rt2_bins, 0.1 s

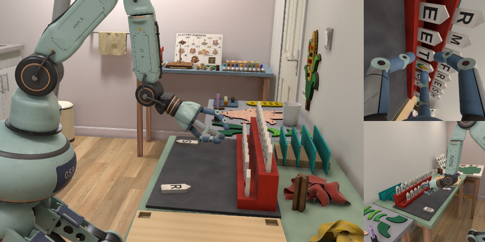R 499 54 829, 89 -7 -46, 40 -38 83, 39, tips 0 -27 147, 24 14 147, -24 14 146. Base. Camera 527 -1133 1204, -12 95 -27, 99 13 2

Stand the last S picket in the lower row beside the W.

0 120 135 129 156 131 108 185 128 128 128 128 128 128 128 128 128 128 128 128
